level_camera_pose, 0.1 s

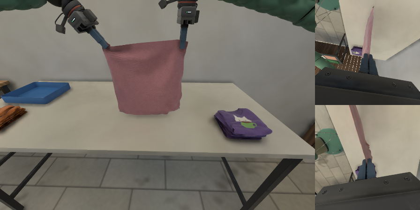R 100 67 561, -1 100 4, 1 -4 100, 2. L -213 66 564, 61 79 3, 1 -4 100, 2. Base. Camera 442, 0 53 85, 100 0 0
R525517390499600504501496600002 L447516391561579503501496600002 B500500500

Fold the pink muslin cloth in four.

R525517399500600506501494600000 L447517399561579504501493600000
